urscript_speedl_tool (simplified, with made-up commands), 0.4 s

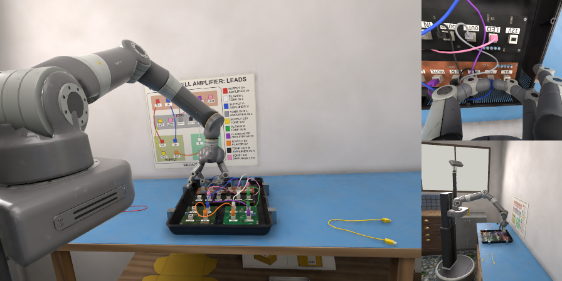R -29 383 968, -9 100 1, -99 -9 14, 4, tips 0 -15 158, 30 94 176, 0 12 161, -30 95 176. Base. Camera 437, -2 19 98, 100 8 0

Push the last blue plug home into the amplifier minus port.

speedl(in_tool([-0.002, 0.000, 0.013, -0.03, 0.03, 0.28]), a=5)
rq_move(255)
set_thumb([0.000, 0.000, 0.000])
set_index([0.000, 0.000, 0.000])
set_middle([0.000, 0.000, 0.000])
set_ring([0.000, 0.000, 0.000])
set_base([0.000, 0.000, 0.000])
